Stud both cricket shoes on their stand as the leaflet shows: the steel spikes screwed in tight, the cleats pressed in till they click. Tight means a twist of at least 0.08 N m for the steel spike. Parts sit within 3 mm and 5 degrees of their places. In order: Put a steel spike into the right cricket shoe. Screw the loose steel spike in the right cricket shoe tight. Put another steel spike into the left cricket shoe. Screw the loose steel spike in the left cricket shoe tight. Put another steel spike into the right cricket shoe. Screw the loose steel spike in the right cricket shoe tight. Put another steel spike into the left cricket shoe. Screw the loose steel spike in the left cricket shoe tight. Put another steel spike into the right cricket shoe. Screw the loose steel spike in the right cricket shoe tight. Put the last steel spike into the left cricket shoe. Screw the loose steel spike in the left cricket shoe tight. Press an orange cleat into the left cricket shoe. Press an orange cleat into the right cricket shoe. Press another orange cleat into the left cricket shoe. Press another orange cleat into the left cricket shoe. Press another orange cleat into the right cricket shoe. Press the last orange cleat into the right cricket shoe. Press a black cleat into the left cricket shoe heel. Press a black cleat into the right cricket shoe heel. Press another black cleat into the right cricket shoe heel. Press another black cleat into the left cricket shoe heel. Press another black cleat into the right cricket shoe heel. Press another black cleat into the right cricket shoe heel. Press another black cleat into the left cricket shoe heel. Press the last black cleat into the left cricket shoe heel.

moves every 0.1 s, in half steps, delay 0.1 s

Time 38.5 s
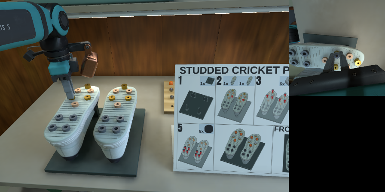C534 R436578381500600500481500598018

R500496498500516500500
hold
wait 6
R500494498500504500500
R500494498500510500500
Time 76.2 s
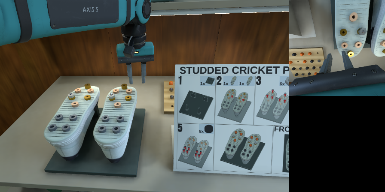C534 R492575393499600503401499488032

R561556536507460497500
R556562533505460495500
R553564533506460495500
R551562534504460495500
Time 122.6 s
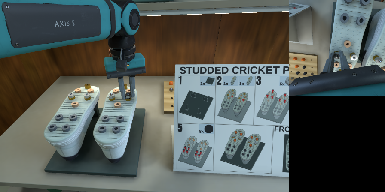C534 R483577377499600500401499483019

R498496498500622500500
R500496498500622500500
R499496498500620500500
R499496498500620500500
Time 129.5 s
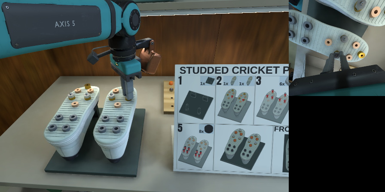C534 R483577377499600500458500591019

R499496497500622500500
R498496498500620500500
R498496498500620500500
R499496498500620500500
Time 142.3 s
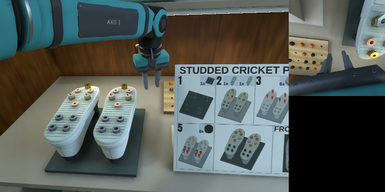C534 R504585401501599511404504472032

R546552560507460492500
R546548564506460492500
R545542569504460493500
R548538574500460493500
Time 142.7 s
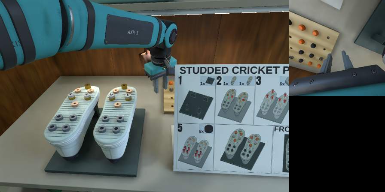C534 R513595413501599516415509448032

R546532577499460492500
R542526574498464493500
R536518567497470494500
R528510551497478497500
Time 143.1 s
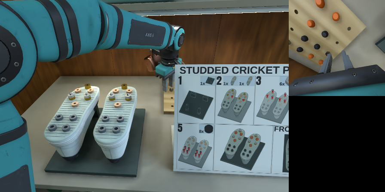C534 R522602428501599515432512427032

R517504535497484497500
R508500517
hold
hold
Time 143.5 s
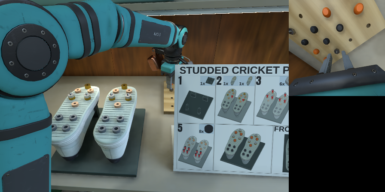C534 R526604436501599513442511420032

hold
R499506498496500501500
R499516498488500501500
R500524500484498502500
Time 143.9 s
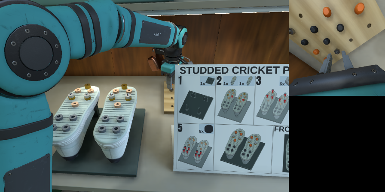C534 R526605436501599512442510419032

R500522497484498502500
R500516497488500501500
R498508497491500501500
R499504498494500499500
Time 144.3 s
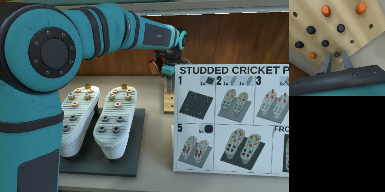C534 R526610436500600502442502419032

R499502498
hold
hold
R499496498500500500481
hold
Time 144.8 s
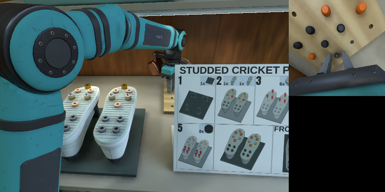C534 R526610436500600500442501418032

hold
hold
hold
R499486498500500500493
R499478498500500500504
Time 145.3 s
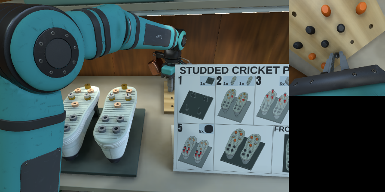C534 R526610436500600500442500418018

R499478498
hold
hold
R498498497
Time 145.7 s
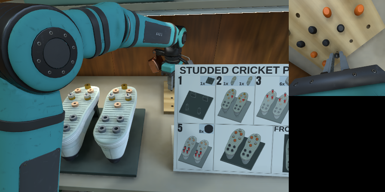C534 R526608436500600500442500418018

hold
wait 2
R493494490503498500500
R482488478507496500500
R462476460516492498500
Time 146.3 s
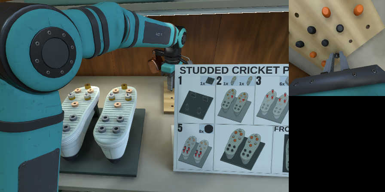C534 R526608435500600501443501418018

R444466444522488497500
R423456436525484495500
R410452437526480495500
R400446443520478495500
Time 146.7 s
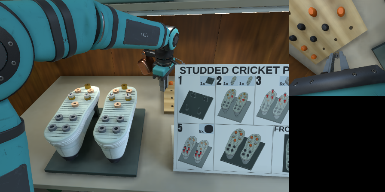C534 R514601425502599515450514414018

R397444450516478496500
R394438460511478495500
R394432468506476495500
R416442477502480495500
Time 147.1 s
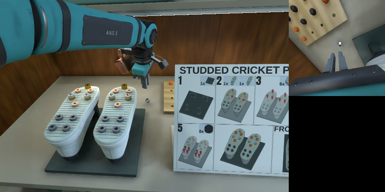C534 R495591417503597525464525410012

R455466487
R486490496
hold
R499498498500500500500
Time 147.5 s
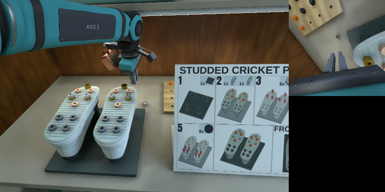C534 R486585415503597526471526408012

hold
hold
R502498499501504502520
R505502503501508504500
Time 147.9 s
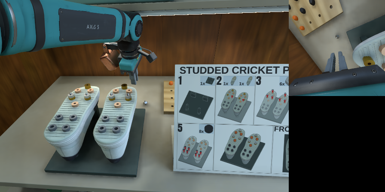C534 R486585415503597526471526408012

R512510505502516506500
R516518505501522508500
R520524501500530511500
R520528500497534512500
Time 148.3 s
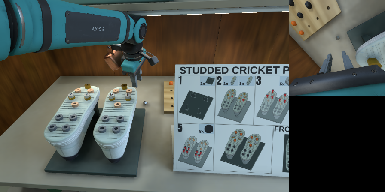C534 R489588416501597526459524412032

R519528502496536513500
R521528504492536514500
R519526504492536513500
R518528504493536513500
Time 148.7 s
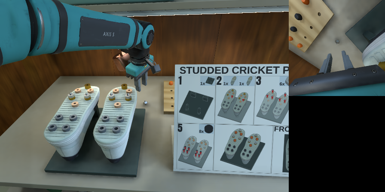C534 R493594417498597522438516424032

R515528502492536512500
R516530502491538511500
R513534498492538509500
R505534494494538508500
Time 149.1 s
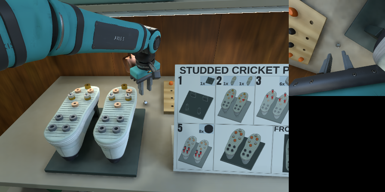C534 R497600418495598518420507441032

R498530489494534508500
R493526489496528507500
R494520490496520503500
R493514492497514501500
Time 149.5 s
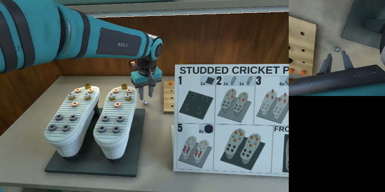C534 R496606416494599515409501459032

hold
R497500497500504500500
hold
hold
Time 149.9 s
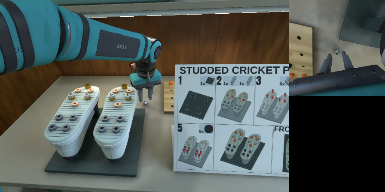C534 R496608415495599514407500464032

hold
R500506500
R499514502
R499520504
R497520501
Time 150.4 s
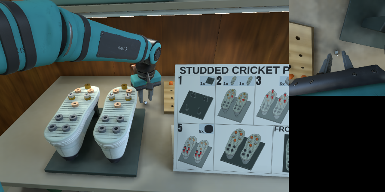C534 R496610416495599514407500464032

R497516501502498501500
R498510499
R498504499
R498502499500500500500
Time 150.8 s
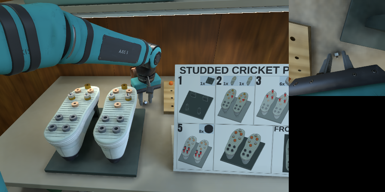C534 R496613417494599515407500463032

hold
R499498497500500500481
R499496497
hold
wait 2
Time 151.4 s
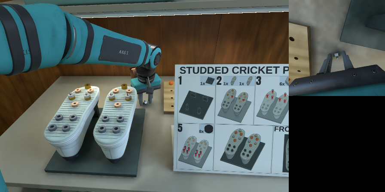C534 R496614417494599515407500463032

hold
hold
hold
hold
R499498497500500500490
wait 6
R499488497
R498480499498500499500
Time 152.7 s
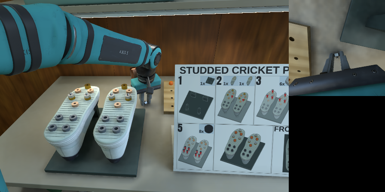C534 R496614417494599515407500463020

R499476504491500494500
R501480509482498491500
R497484512472498489500
R496488516465496486500
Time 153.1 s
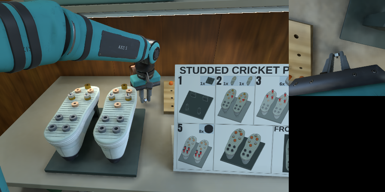C534 R496610417497599509407500463020

R495490517462496482500
R495494517462496482500
R493496517461496484500
R494498515460496483500
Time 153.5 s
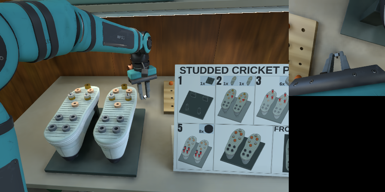C534 R495609421507599486408501460020

R495498515463498484500
R496496514469498486500
R496496509475498491500
R496496505483498494500
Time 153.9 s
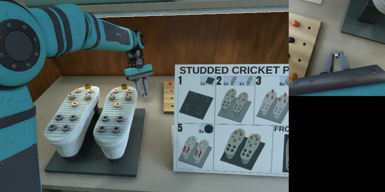C534 R495609424517591463409500459020

R497496501491500496500
hold
hold
hold
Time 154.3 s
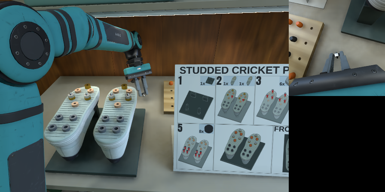C534 R494609425520588456409500458020

R500506500498500499500
R500512500496500498500
R500516500
R499514497
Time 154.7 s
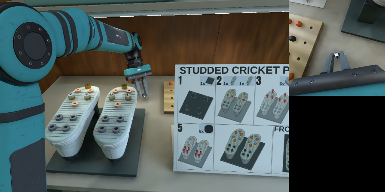C534 R494610425521587455409500458020

R499512497
R499508497
R498504499
R498502499500500500511
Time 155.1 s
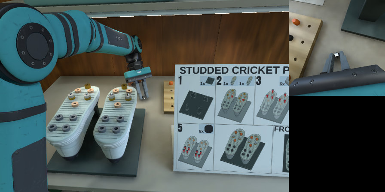C534 R494613425521587455409500458020

hold
hold
hold
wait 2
R497488503
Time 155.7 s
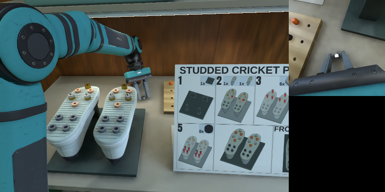C534 R494614425521587454409500458031

R495480506
R492472512
R492470512
R494478508
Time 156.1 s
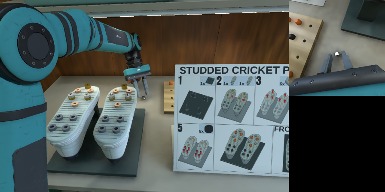C534 R493610427521587454409500458031

hold
hold
hold
R493496497504498500500
R487494494509498500500
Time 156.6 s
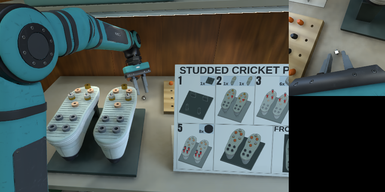C534 R493608428521587455409500458031

R479490493517498497500
R476490491523498498500
R476490489530496501500
R486490487536498508500
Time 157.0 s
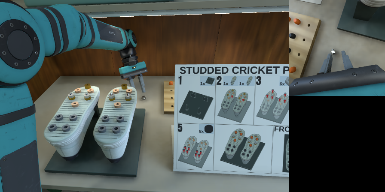C534 R489607427522591465410506457031

R496490489538498514500
R506490492536498517500
R510494494534498521500
R514496493534500523500
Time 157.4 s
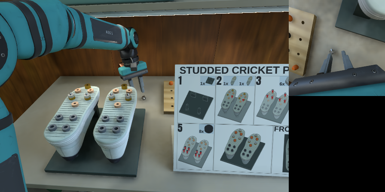C534 R489606425514598488410508457031

R514494493536500522500
R514496493535498521500
R513496495535498520500
R513500495532498521500
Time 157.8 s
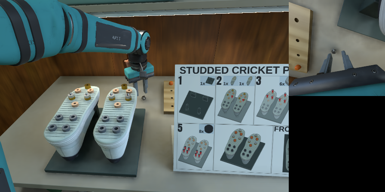C534 R492606424500599510409504458031

R512502497531500519500
R510506498525500516500
R507506499519500511500
R503506497514500509500
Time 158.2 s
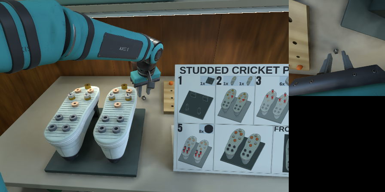C534 R494607424488595528409501458031

R501502498
hold
hold
hold
R497506501
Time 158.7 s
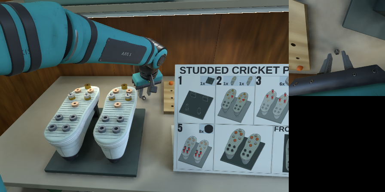C534 R495608424485593532409500458031

R495514502
R493520506
R495518506
R496514505
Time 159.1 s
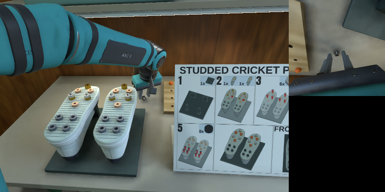C534 R494611425485593532409500458031

R497510503
R497504501
R498502499
hold
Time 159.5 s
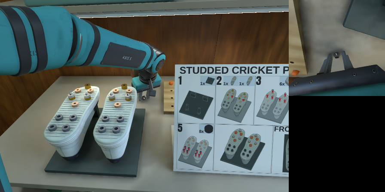C534 R494613426485593532409500458031

R499498497500500500481
hold
hold
hold
